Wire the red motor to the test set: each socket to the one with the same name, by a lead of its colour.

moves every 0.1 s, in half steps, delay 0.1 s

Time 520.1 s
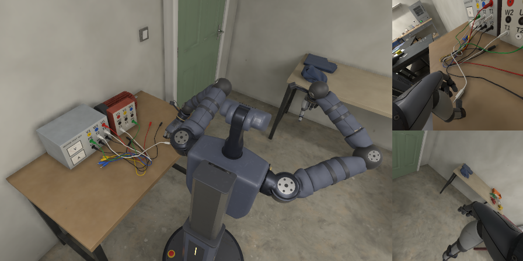C543 R642679480500600500549500587096t515488623i521606624m504606625r487607622l472604602e672664398 L476766518483598512558500581009t518470607i518436608m506457574r490460566l478461559e542661499

Lt499506500i500501500
Lt500498500i500501500
Lt501494498i501506498m500500499r500500499
Lt501500500i500501500m500500499r499500500
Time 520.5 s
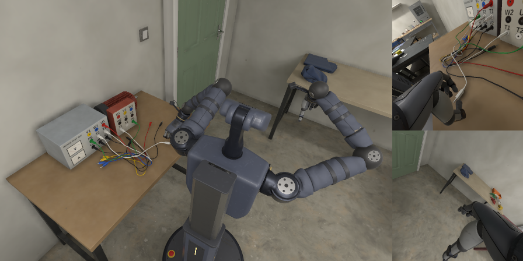C543 R642679480500600500549500587096t515488623i521606624m504606625r487607622l472604602e672664398 L476766518483598512558500581009t517471606i518438607m506457574r490460566l478461559e542661499

Lt500499500i500501500m500500501r499500500
Lt500499501i500497501m500500501r500500501
Li500498501
hold
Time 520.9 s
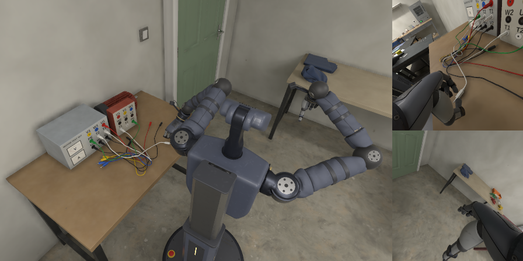C543 R642679480500600500549500587096t515488623i521606624m504606625r487607622l472604602e672664398 L476766518483598512558500581006t518469606i518439607m506457574r490460566l478461559e542661499

hold
L498500499500506500500
L498500499500512500500
L498500499500518500500
L496502499500524500500
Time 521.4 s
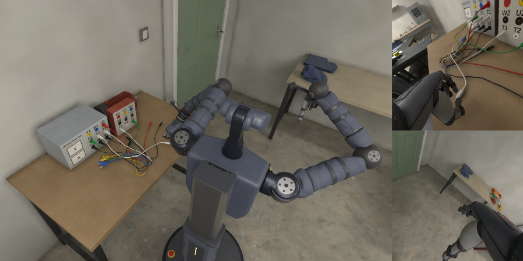C543 R642679480500600500549500587096t515488623i521606624m504606625r487607622l472604602e672664398 L476766518483598513562500579006t518468606i518438608m506457574r490460566l478461559e543661498

L494502498500530500500
L494502498500534500500
L495502496500536500500
L495502496500538500500
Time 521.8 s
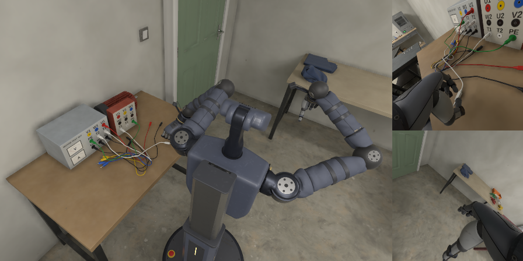C543 R642679480500600500549500587096t515488623i521606624m504606625r487607622l472604602e672664398 L475767517487598516579500561006t518468606i518438608m506457574r490460566l478461559e547661495

L494502498500538500500
L494502498500536500500
L494502498500536500500
L494502498502536501500
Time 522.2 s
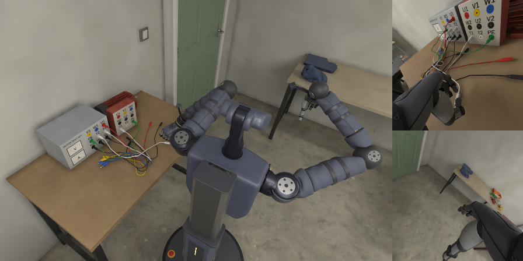C543 R642679480500600500549500587096t515488623i521606624m504606625r487607622l472604602e672664398 L474768517492598519593500537006t518468606i518438608m506457574r490460566l478461559e548661494

L494504498502538501500
L494504498500538500500
L493502499500536500500
L493502499500536500500
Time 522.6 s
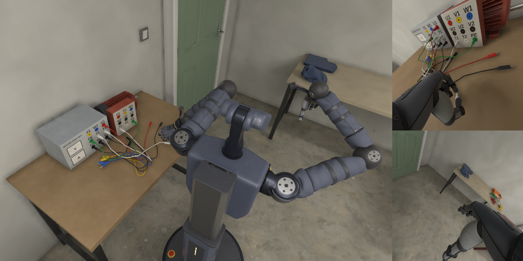C543 R642679480500600500549500587096t515488623i521606624m504606625r487607622l472604602e672664398 L473768517498598520599500510006t518468606i518438608m506457574r490460566l478461559e546660495

L494502498500536500500
L494502498500536500500
L494502498500538500500
L494504498501538498500e414470531
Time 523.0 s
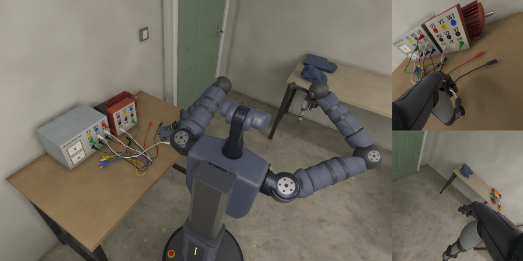C543 R642679480500600500549500587096t515488623i521606624m504606625r487607622l472604602e672664398 L472769516503598520599501483006t518468606i518438608m506457574r490460566l478461559e537657500

L493504499501536498500e388464531
L493502499500536500500e365462525
L491502498500538500500e333460513
L491502498500538500500e296464492
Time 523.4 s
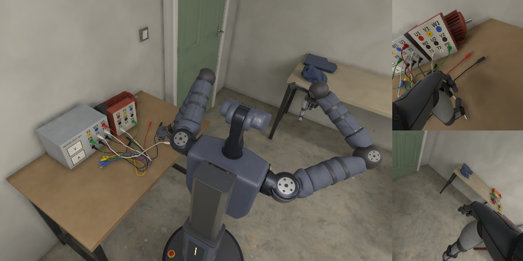C543 R642679480500600500549500587096t515488623i521606624m504606625r487607622l472604602e672664398 L470769516509598518590500457006t518468606i518438608m506457574r490460566l478461559e508649505

L493502499500536500500e265476463
L493502499500534500500e249500427
L491502498500530500500e263526399
L498504496500526500500e314546399
